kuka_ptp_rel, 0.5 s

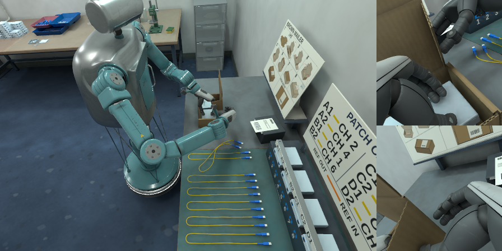R joints 46 42 -47 87 110 -44 21, 521 -103 920, -31 88 -37, 95 26 -17, 44, tips 14 16 124, 21 75 125, 4 76 125. L joints 35 10 -57 110 4 -76 66, 451 -63 860, 5 -38 -92, -99 8 -8, 29, tips 16 -25 124, 21 -69 125, 4 -69 124. Torso joints 293. Base. Camera 417 -858 1621, -7 68 -73, 100 2 -7

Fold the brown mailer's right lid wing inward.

R: PTP_REL {A1 4.98, A2 -8.09, A3 -1.94, A4 -8.54, A5 -2.82, A6 -0.69, A7 0.49}
R: GRIP(44.4)
R: SET_thumb({thumb_x -0.1, thumb_y 2.7, thumb_z -0.1})
L: PTP_REL {A1 -0.04, A2 -0.03, A3 -0.06, A4 0.11, A5 -0.12, A6 -0.10, A7 0.04}
L: GRIP(10.4)
L: SET_thumb({thumb_x 2.6, thumb_y -12.8, thumb_z -1.8})
L: SET_index({index_x 0.0, index_y 9.4, index_z -2.0})
L: SET_middle({middle_x -0.1, middle_y 4.4, middle_z -1.1})
